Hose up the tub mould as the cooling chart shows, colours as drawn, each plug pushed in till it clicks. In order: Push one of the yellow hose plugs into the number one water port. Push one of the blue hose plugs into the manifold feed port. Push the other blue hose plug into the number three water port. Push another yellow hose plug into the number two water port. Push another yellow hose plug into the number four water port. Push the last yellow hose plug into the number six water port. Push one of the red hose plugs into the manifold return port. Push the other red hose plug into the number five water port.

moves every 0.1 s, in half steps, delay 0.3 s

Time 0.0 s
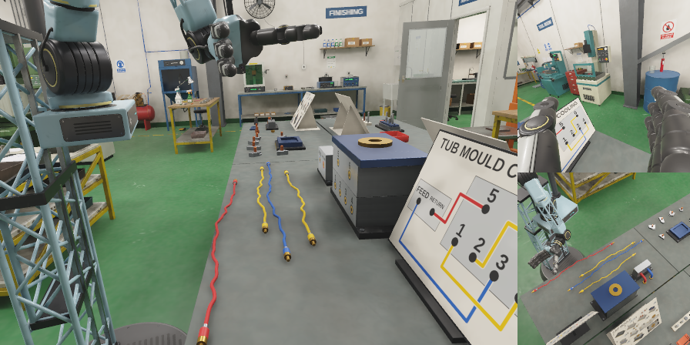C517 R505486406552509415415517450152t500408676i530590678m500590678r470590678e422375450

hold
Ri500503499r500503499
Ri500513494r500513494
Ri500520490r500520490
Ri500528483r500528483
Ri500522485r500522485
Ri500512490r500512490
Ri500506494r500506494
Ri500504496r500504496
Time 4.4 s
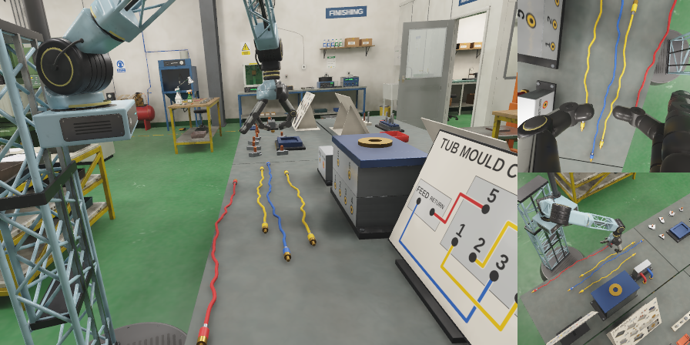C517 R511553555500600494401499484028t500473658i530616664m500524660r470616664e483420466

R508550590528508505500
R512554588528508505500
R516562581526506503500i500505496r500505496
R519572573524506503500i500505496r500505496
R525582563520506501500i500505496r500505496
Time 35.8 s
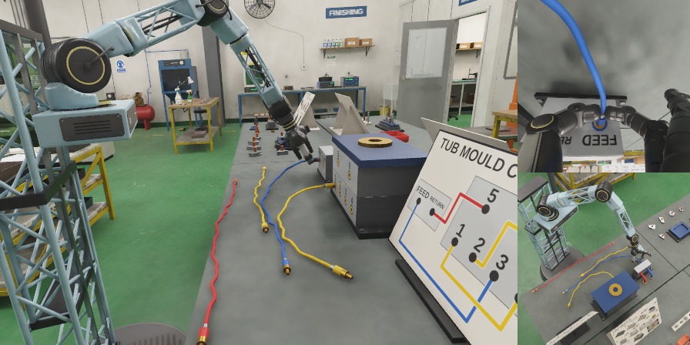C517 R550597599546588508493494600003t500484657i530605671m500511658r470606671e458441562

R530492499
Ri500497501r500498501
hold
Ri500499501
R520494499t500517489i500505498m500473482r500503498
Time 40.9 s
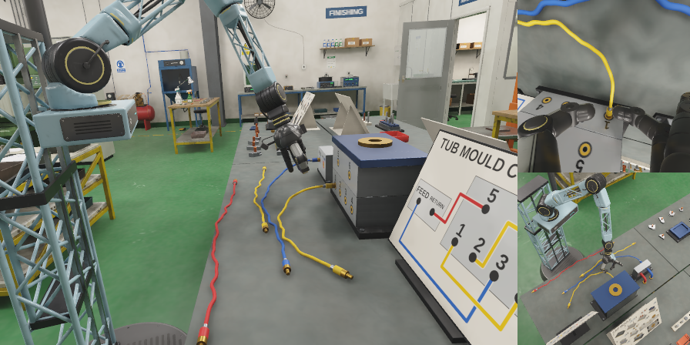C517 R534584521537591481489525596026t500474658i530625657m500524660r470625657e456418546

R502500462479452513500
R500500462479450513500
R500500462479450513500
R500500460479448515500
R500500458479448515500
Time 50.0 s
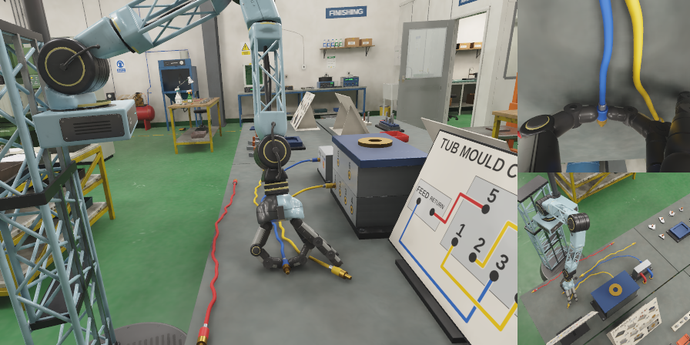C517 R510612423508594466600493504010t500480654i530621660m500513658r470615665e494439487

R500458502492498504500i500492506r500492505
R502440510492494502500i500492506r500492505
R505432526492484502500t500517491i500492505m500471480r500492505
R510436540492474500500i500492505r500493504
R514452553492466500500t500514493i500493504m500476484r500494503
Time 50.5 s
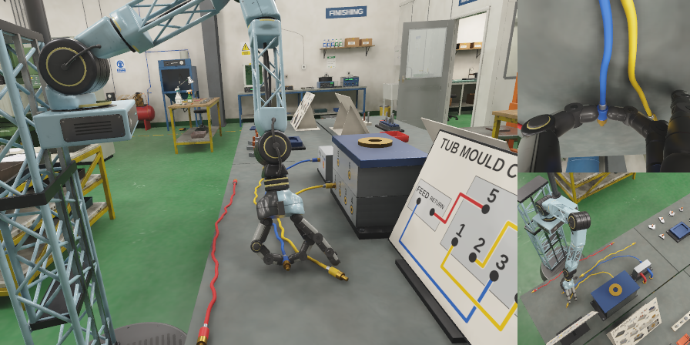C517 R510606423508593464600494505010t500481656i530613666m500514659r470606671e490433493

R515470557494462500500t500515492i500493504m500474483r500497501
R517484555498462500500t500517490m500471480
R515490555500462500500t500519489i500496502m500469477r500498500
R515494555500460500500i500497501r500497501
R515496555500460500500
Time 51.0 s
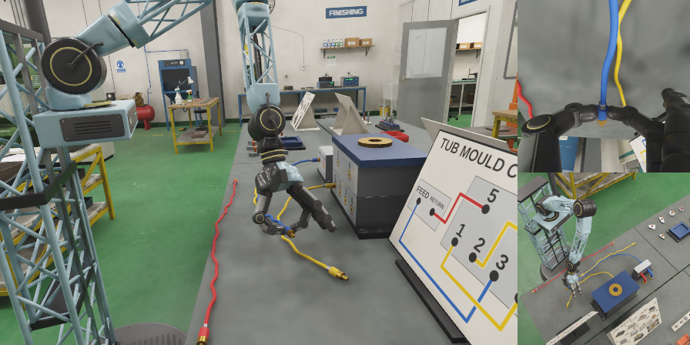C517 R513593435518591462594495533010t500480656i530602673m500513659r470597676e482426509

R517498555500462500500i500498501e486506545
R515498555500462500500i500497501e486506543
R515498557500460500500
R515496555500460500500
R516498553500460500500
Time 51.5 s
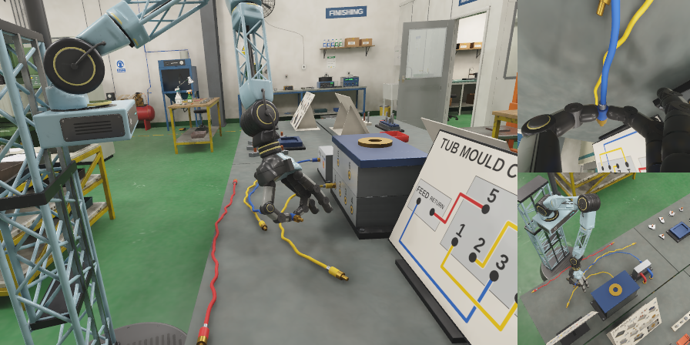C517 R517592449530591471577495563010t500480656i530598675m500513659r470594676e478426520

R517498555502462500500
R515496555502462500500
R515496553502460500500
R515498555500460500500
R519498555500462500500
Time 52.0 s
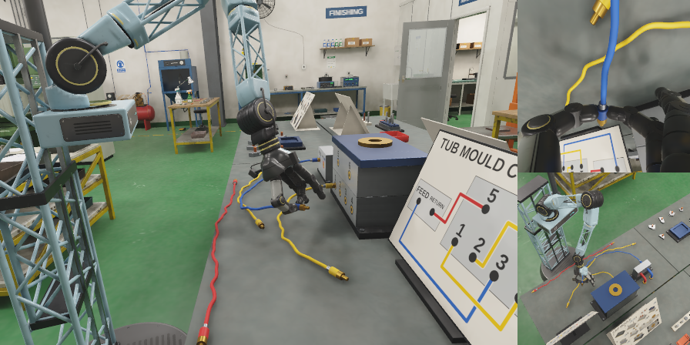C517 R522591465538591483550495587010t500480656i530595676m500513659r470594676e475425526

R521500555502462502500
R527504553502462504500
R536514550502462506500e511504483
R546522548500464508500e521510471
R552532538501472512500e532512450
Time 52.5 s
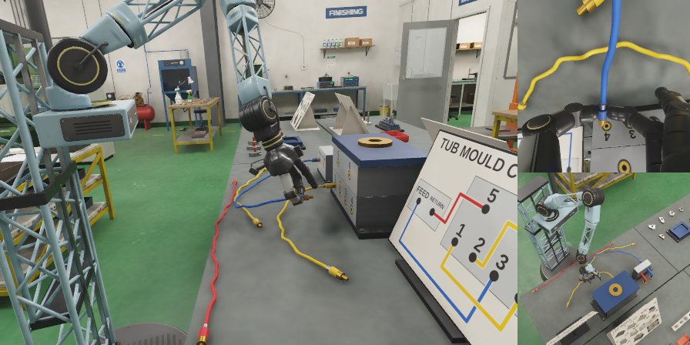C517 R526591479540592498516495599010t500480656i530595676m500513659r470594676e474424528

R555536521501482512500
R548532508500492510500
R534522502502498508500
R518510501
R506504500500500502500
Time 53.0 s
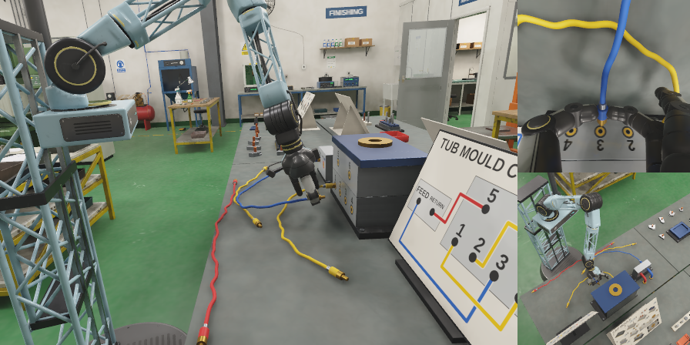C517 R539598489531595507492496600010t500480656i530595676m500513659r470594676e481428517

Rt500518489i500499501m500471479
R500500500t500515492i500495502m500475484r500496502
Rt500512494i500492503m500479488r500492503
Rt500509496i500494502m500484492r500494502
Rt500508496i500499500m500486492r500499500
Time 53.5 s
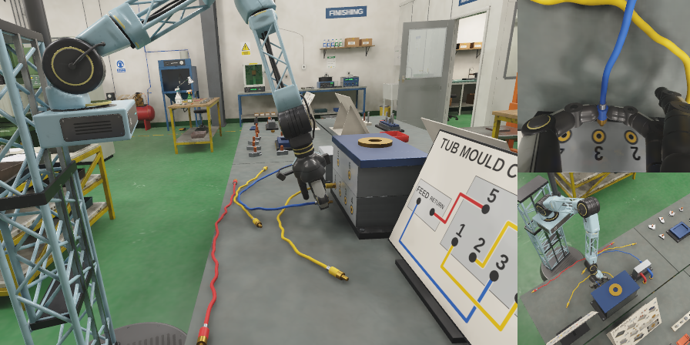C517 R542601490528596507491495600010t500480656i530595676m500513659r470594676e483429513

Ri500503499r500504499
hold
R510498500i500504499r500504498
R520494499502502500500
R528492499
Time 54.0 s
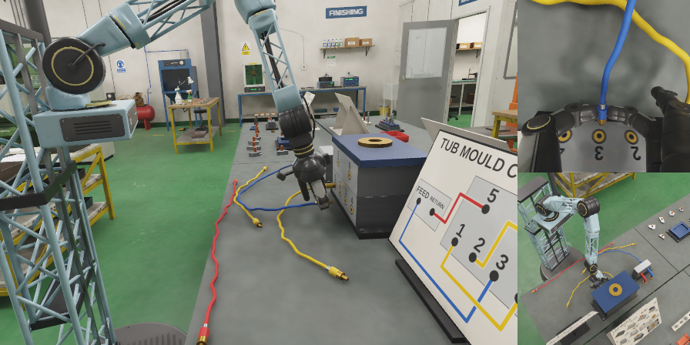C517 R542601489529596507492495600010t500480656i530591678m500514660r470592678e483429513

R528492499
R526496501
R524498499500500498500
R518502499
R514504501
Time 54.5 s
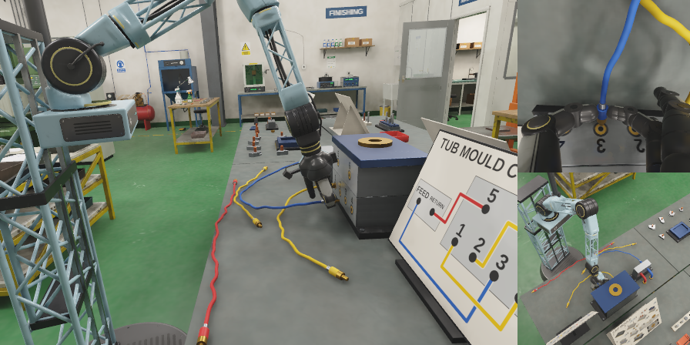C517 R549599489529595507493495600010t500480656i530594677m500514660r470593676e484429509

R510504502
R508502500
R508500500
R510498500
R512500499t500511494i500501499m500482489r500501500
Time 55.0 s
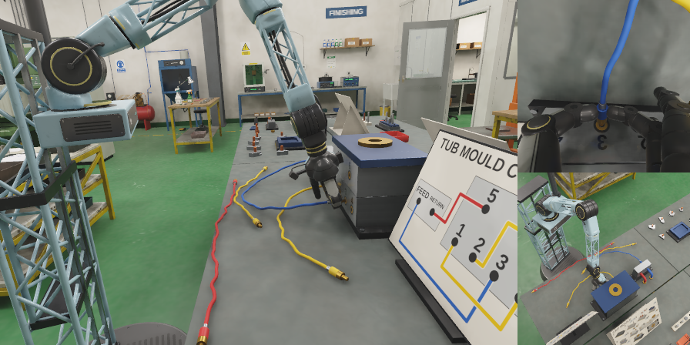C517 R552600489529595507492495600010t500480656i530594677m500514660r470593676e485430508

R514498501500500500500t500513493m500479487
R516498501500500500500t500515492m500476484
R516498501500500500500t500517490m500473481
Rt500518490m500470478
Rt500519488m500469476
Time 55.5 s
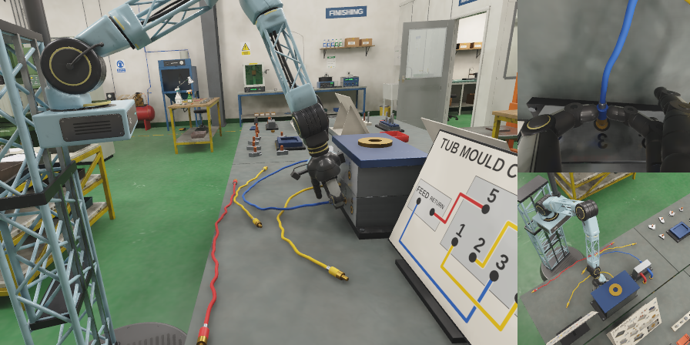C517 R553600489529595508490495599010t500480656i530594676m500514659r470594677e486431508

R512500501t500521488m500466476
hold
hold
hold
R506500502t500516491m500473482
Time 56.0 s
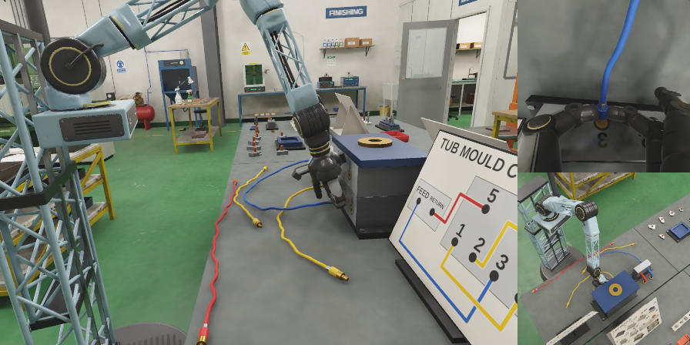C517 R554600489529595509488495599009t500481656i530595676m500514660r470594677e486431507

R500500502t500506497m500490495
R498500502t500499500m500499500
R496500502502506498500m500501500
R492502504502506492500
R490504502501506488500t500499499m500500499
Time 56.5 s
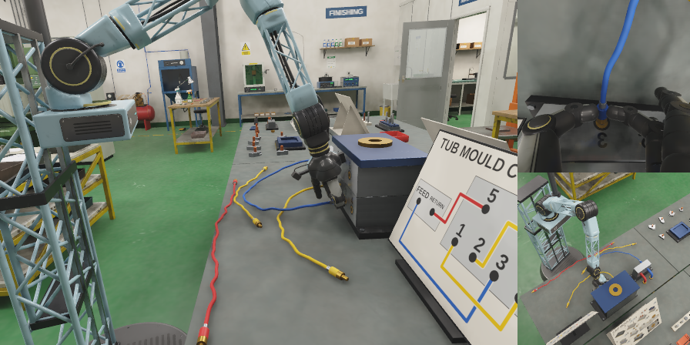C517 R553600489529595508489495599011t500480657i530595676m500514660r470593677e486431507

R486506503501504488500t500497499m500502499
R486504503501504486500t500496499m500503499
R484506501501504484500t500496500
R484504501499504482500t500502502i500530481m500498501r500531480
R492502500499502486500t500506502m500496501
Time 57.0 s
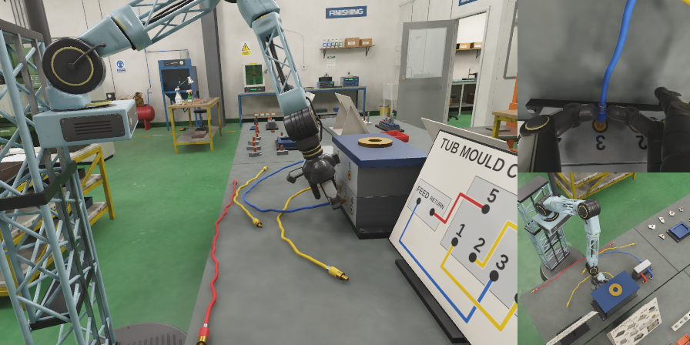C517 R551601490538592509492494599016t500477656i530595676m500517660r470594677e484433516

hold
Rt500506501m500495500
R502500500t500499500m500495500
R502500502t500498500m500498500
R504500502t500508495i500499501m500486492r500497503
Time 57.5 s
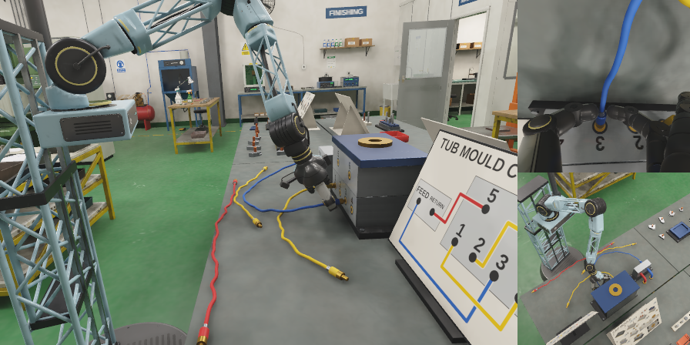C517 R549601490546588509493494600010t500481658i530624658m500514660r470624657e482438527

R508496500t500518490i500495504m500475482r500493506
R512492499t500524485i500492507m500467473
R516490499t500524485i500492506r500492506
R522490499i500492506r500492506
R526490501500500498500i500492506m500467474r500492506
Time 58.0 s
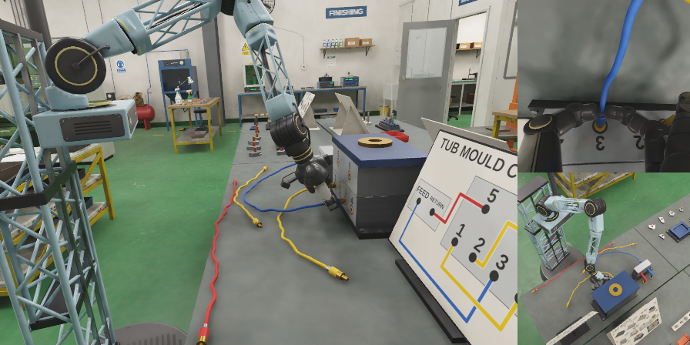C517 R550601490546588508493494600006t500482658i530620661m500511660r470619662e482438526

R526490503i500492505r500492505e500500500
R522492503i500492505m500466474r500492505
R520490501i500494504r500492505
R520490501i500493504r500492505
hold
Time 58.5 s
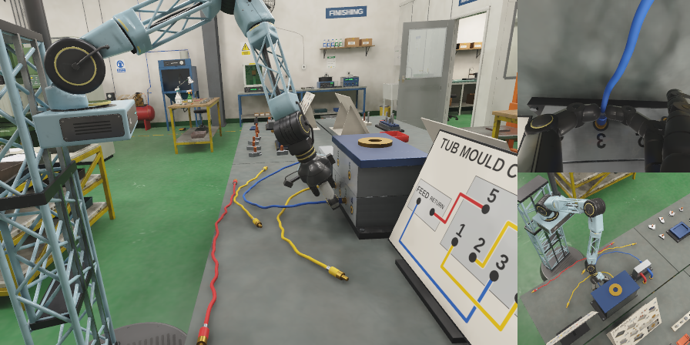C517 R552601490546589508494494600005t500483657i530607670m500511660r470608670e483438525

Rt500522485i500497502r500496502
Ri500497501
R518490501t500522486
R508494502t500516490i500504497m500475482r500506496
R498500502t500503497i500516490m500494494r500516490
R494502500t500494500i500520488m500509499r500522485
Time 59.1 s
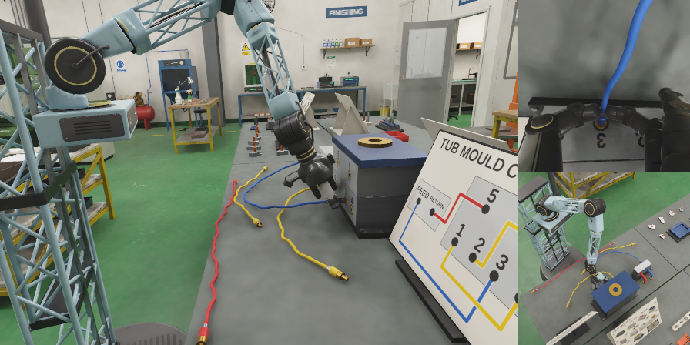C517 R552601490546589508494494600005t500483657i530599675m500511660r470599675e483438526

R494500500t500493501i500518487m500511500r500518487
Rt500493501i500513490m500512501r500512490
R498498500t500499500m500503501r500506495
R490486500t500498500m500502501
R480468501500502500500t500497500m500502500
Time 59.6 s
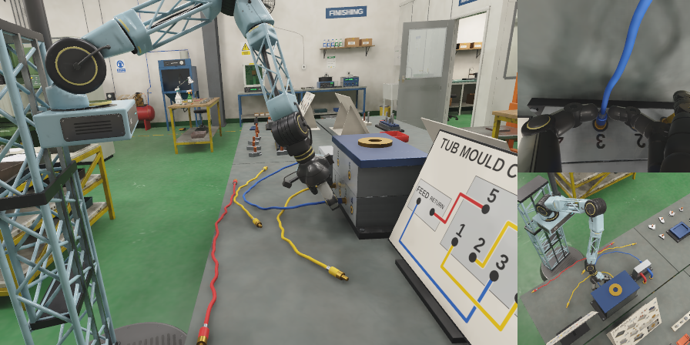C517 R551601490546588508493494600020t500477658i530621660m500521660r470622659e482438527

R460450500500508500500
R442442499500516502500
R434450497500526504500
R436466497500534504500
R440482497500538506500
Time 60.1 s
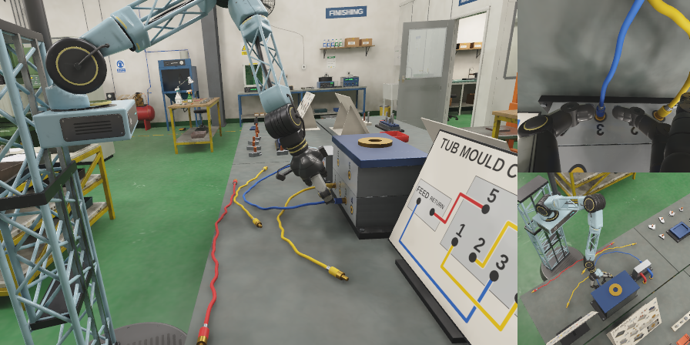C517 R543592490547588505499494600026t500474658i530625657m500524660r470625657e476429529

R444492499500538506500
R448498498500538504500
R450500498500538504500
R452502498500538504500
R452502496502538504500
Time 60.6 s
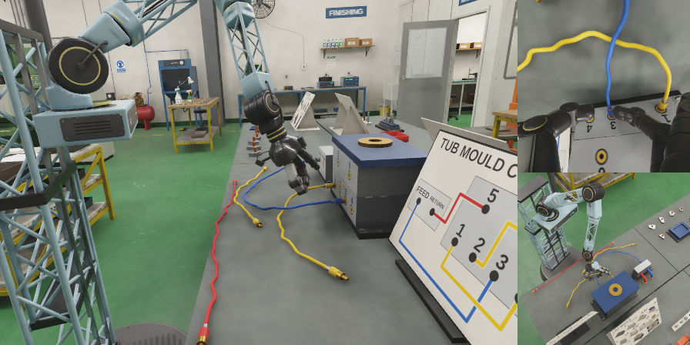C517 R528587489543590491531494595027t500474658i530625657m500524660r470625657e466420535

R452504496502538504500
R452502496502538506500
R452502498502538506500
R452502496502538504500
R452504496502536504500
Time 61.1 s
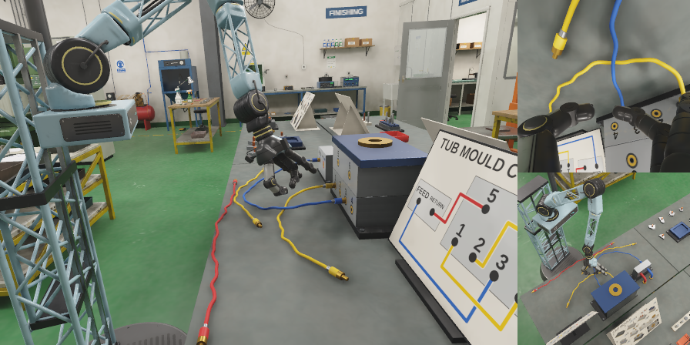C517 R515587488535591480562494578027t500474658i530625657m500524660r470625657e461418539

R452504496502536504500
R452504496502538504500
R452506496504538502500
R454510496504536502500
R460516496502532502500
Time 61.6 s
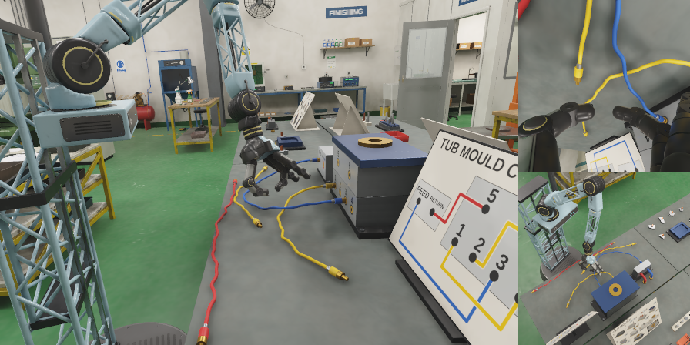C517 R502588486524593472585494552027t500474658i530625657m500524660r470625657e459416541

R472522497502522502500
R484524499502512502500
R492518498
R498508498500502502500
R498502500
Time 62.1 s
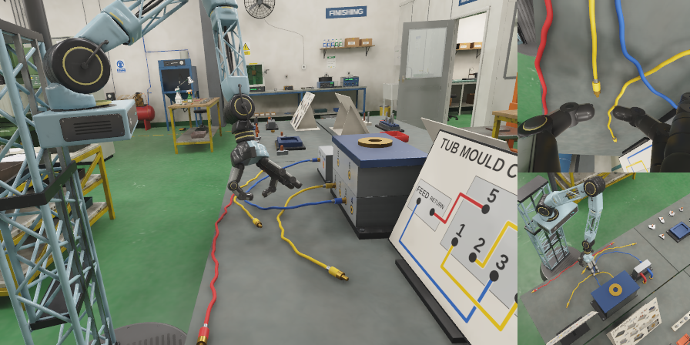C517 R493592486516594469595494530027t500474658i530625657m500524660r470625657e461419541

R500500500
hold
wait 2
R500508498500498500500
R498516496500496500500
R496528494500494500500
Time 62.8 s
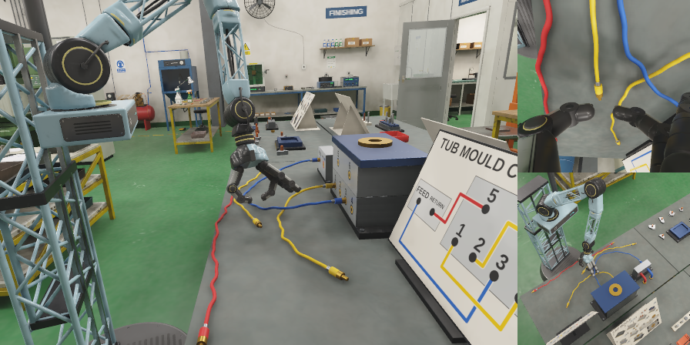C517 R492594485515594469595495529027t500474658i530625657m500524660r470625657e461420541

R496538492500492500500
R496546490500490500500
R498548490500490500500
R496546492
R498542496500496498500
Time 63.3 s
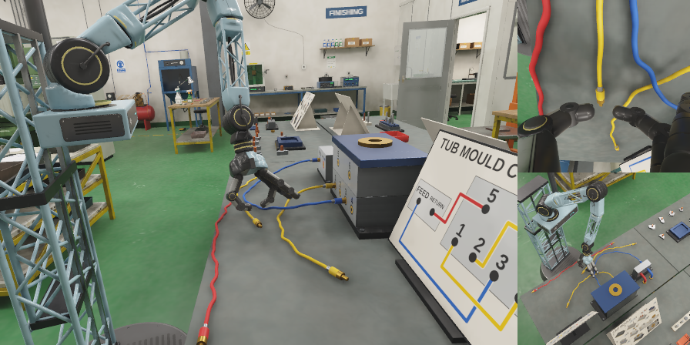C517 R491602484516594470594495535027t500474658i530625657m500524660r470625657e467428543

R500530498
R500520500
hold
R500506500i500498501
R500504500500500502500
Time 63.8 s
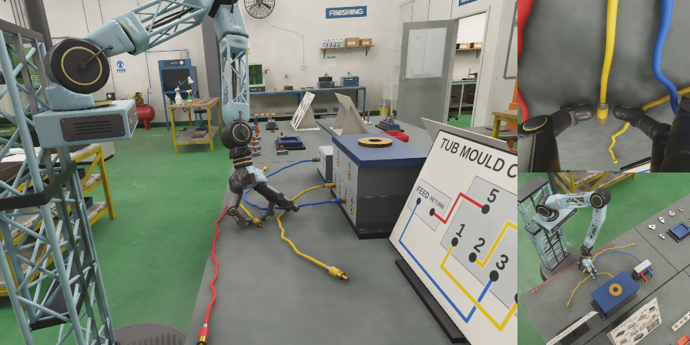C517 R491611483518594470592494538027t500474657i530626656m500524660r470625657e471438545

Ri500497502
R500504500t500499502
Ri500497503
R500510500
R500516500t500500502m500498500
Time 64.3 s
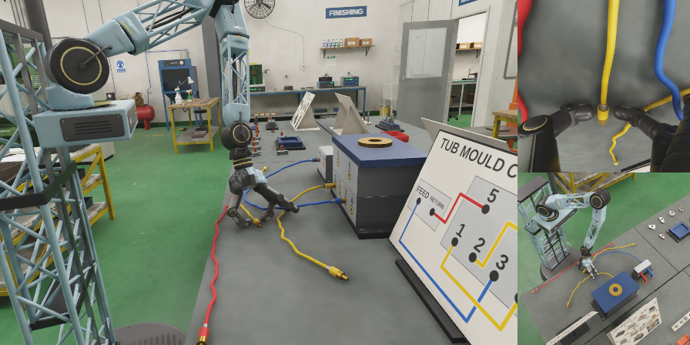C517 R491611483518594471592495538027t500474657i530626655m500524660r470625657e472438544

R502516502t500503502i500498502m500495500
R502516502
Rm500496500
Rm500496501
Rm500496501
Rt500501503m500496501
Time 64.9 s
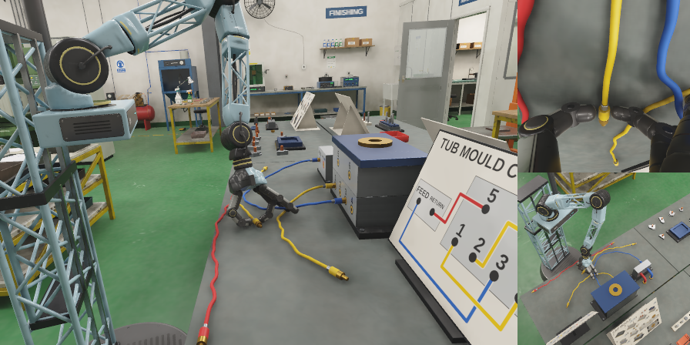C517 R490611482517594471592495538020t500477655i530628654m500520659r470625657e472438544

Rt500502503m500496501
Rt500497503m500500501
Rt500506499i500495505m500488494r500496503
Rt500514494i500493506m500475485r500493506
Rt500520490m500468476r500493506
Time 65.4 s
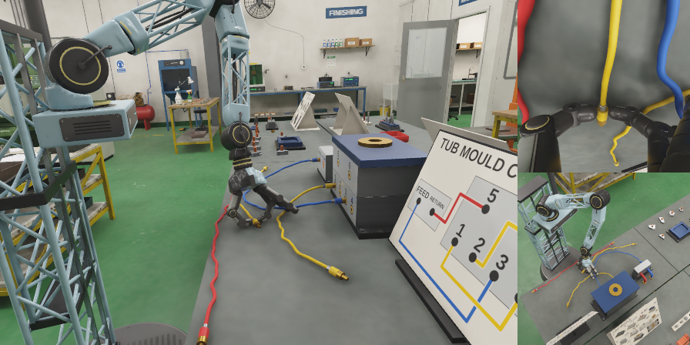C517 R490611483517594471592495538014t500478656i530628654m500516660r470625657e472438544

Rt500520490m500469477r500492506
Ri500493506m500469478r500492506
Rt500520491r500492506
Ri500492507r500492505
Rt500521490r500492505
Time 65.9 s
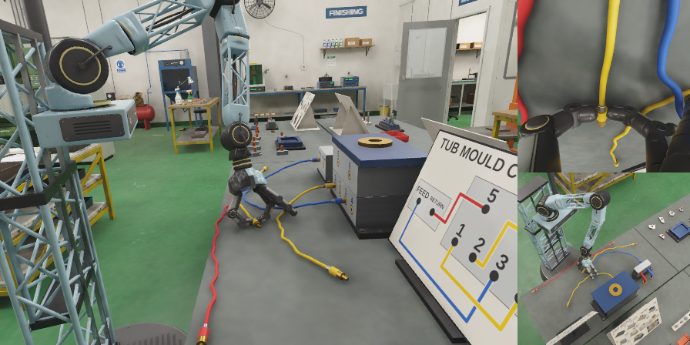C517 R490612483518594471592494538010t500479654i530627654m500513658r470616664e473438543

Rm500468477r500492505
R504510502r500492505
R504496502r500492504
R504478502496500498500
R502458502492498498500t500521489i500493506m500467476
